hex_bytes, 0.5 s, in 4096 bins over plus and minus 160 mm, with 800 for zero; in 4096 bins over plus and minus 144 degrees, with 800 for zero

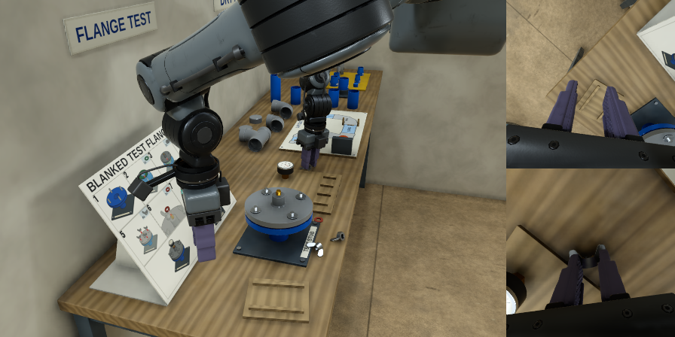R 168 612 1228, -9 99 9, 83 2 56, 23. L -93 422 551, 0 100 0, -27 0 96, 35. Base. Camera 636, -1 45 89, 100 3 0

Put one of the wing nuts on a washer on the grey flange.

8127F77A3800800800FF8800800800800800800A1A800800800
